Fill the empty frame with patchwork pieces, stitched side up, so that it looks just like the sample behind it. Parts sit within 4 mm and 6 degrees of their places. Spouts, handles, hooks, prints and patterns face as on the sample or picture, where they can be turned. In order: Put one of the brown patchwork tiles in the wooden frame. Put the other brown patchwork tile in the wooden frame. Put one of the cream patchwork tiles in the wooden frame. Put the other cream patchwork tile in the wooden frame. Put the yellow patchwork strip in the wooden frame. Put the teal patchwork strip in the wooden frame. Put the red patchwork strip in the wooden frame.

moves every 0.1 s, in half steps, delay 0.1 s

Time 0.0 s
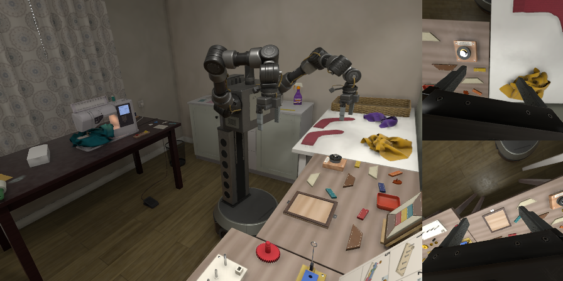C522 R553591499500600500572500569110e502523537 L670612567500600500572500569110e653540629

hold
R500496500 L500496500
R500490500e500490500 L500490500e500490500
R500478500e500478500 L500478500e500478500
R499466502e498466499 L499466502e502466501
R499458502e500458500 L499458502e500458500
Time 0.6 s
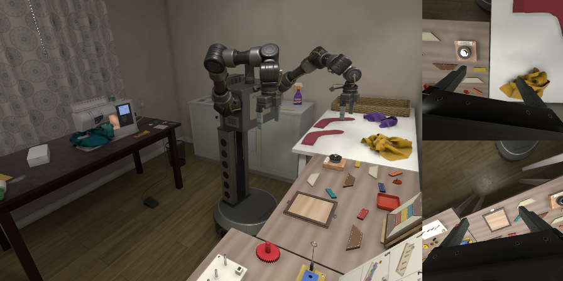C522 R553588499500600500572500569110e503519537 L670609567500600500572500569110e653536629

R500448500e502452504 L502448501e497452501
R500444500e506450506 L502442501e494450498
R500448500e502452504 L500448500e496452499
R499454502e500456500 L499456502e500456500
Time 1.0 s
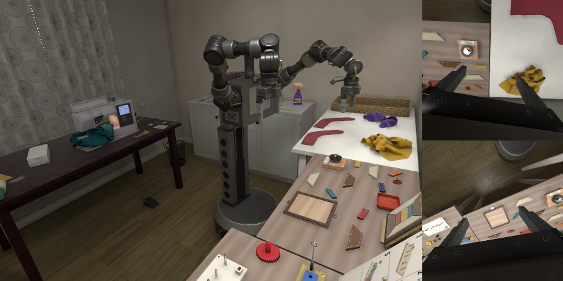C522 R553578499500600500572500569110e503509538 L670598567500600500572500569110e652526629

R500456500e500456500 L500456500e500456500
R502458501e498456499 L500458500e501458498
R502456501e500456500 L500456500e500456500
R499458502e498458499 L500458500e502458501
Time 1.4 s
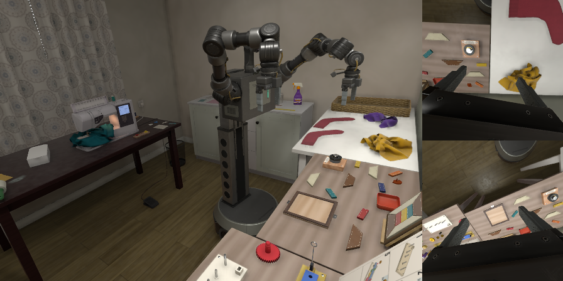C522 R553569499500600500572500569110e503500538 L670590567500600500572500569110e652518629

R500456500e500456500 L500454500e500456500
R500454500e500454500 L500454500e500454500
R500452500e502452501 L500452500e500452500
R499452502e500454500 L499454502e500454500
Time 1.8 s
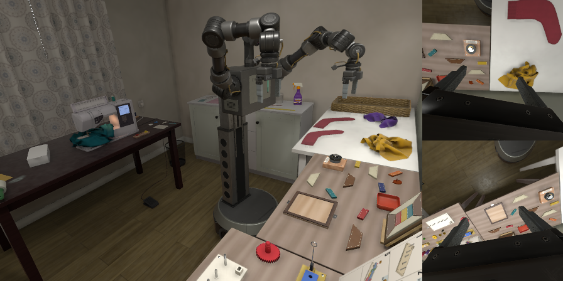C522 R553560499500600500572500569110e503491538 L670580567500600500572500569110e652508629

R499456502e498458499 L499458502e502456501
R500458500e498458499 L500458500e502458501
R500456500e500456500 L500454500e500456500
R500458500e500456500 L500456500e500456500
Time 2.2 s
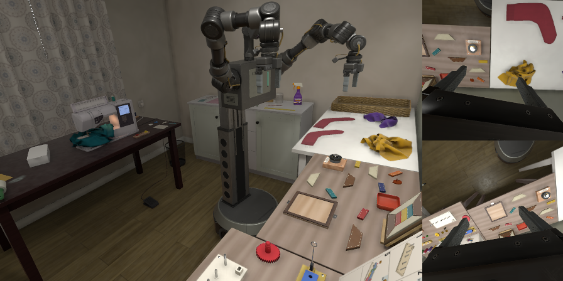C522 R553551499500600500572500569110e503482538 L670571567500600500572500569110e652499629

R502456501e500456500 L500456500e500456500
R500456500e500456500 L500456500e500456500
R500454500e500456500 L500456500e500456500
R500460500e498458496 L502460501e503458502
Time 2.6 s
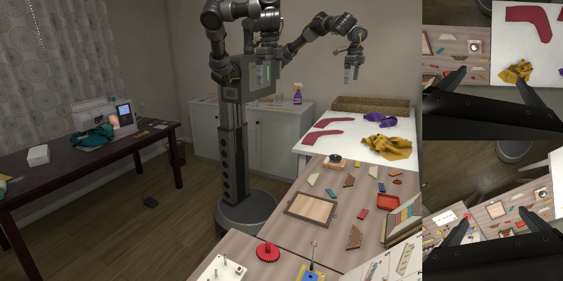C522 R553542499500600500572500569110e503473538 L670563567500600500572500569110e652491629

R502468501e494462494 L500468500e509460501
R499480502e494474494 L499480502e508472503
hold
hold
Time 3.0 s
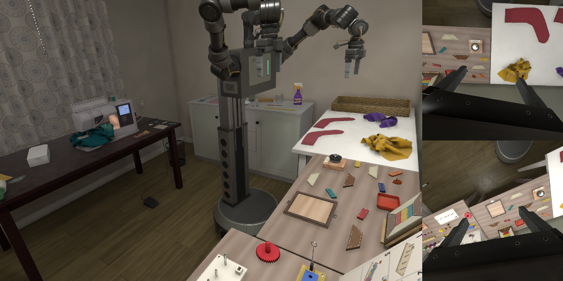C522 R553536499500600500572500569110e502468537 L670557567500600500572500569110e653485629

hold
hold
hold
hold
R500498500 L500498500 B500500496
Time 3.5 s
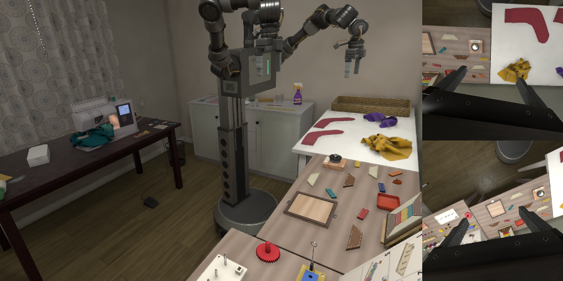C522 R553536499500600500572500569110e502468537 L670557567500600500572500569110e653485629

B501500490
B502500481
B503500473
R497500498 B504500465
